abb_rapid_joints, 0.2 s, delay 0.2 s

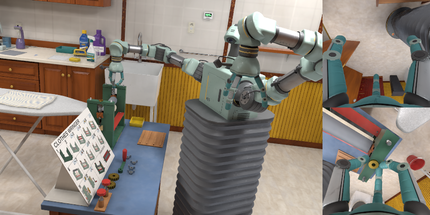R joints 114 76 -111 73 -121 114 -103, 436 -605 277, 3 3 -100, -46 -89 -4, 20, tips 0 -26 146, 7 12 141, -6 12 141. L joints 14 130 13 108 -87 125 -112, 271 408 528, 0 0 -100, 0 -100 0, 142, tips 0 82 147, 71 -41 147, -71 -41 147. Torso joints 427. Base. Camera 898 1199 840, -38 -86 -35, -93 37 9
T_ROB_R: MoveAbsJ [114.2,75.6,-110.7,72.8,-120.9,113.7,-103.4], vmax, fine, tool0;
T_ROB_R: g_MoveTo 20.1;
T_ROB_R: Set_thumb [0.0,-26.4,146.1];
T_ROB_R: Set_index [6.6,12.3,140.9];
T_ROB_R: Set_middle [-6.4,12.2,141.0];
T_ROB_L: MoveAbsJ [13.9,130.2,12.6,108.1,-87.0,125.2,-111.8], vmax, fine, tool0;
T_ROB_L: g_MoveTo 142.1;
T_ROB_L: Set_thumb [0.0,82.0,146.6];
T_ROB_L: Set_index [71.1,-41.0,146.5];
T_ROB_L: Set_middle [-71.1,-41.0,146.5];
Set_torso [427.3];
Set_base [0.0,0.0,0.0];

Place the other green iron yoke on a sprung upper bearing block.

T_ROB_R: MoveAbsJ [114.1,75.6,-110.7,72.9,-120.8,113.6,-103.4], vmax, fine, tool0;
T_ROB_R: g_MoveTo 29.3;
T_ROB_R: Set_thumb [0.0,-32.5,145.4];
T_ROB_R: Set_index [11.7,14.1,141.1];
T_ROB_R: Set_middle [-11.2,15.1,141.1];
T_ROB_L: MoveAbsJ [13.9,130.2,12.7,108.0,-87.0,125.2,-111.8], vmax, fine, tool0;
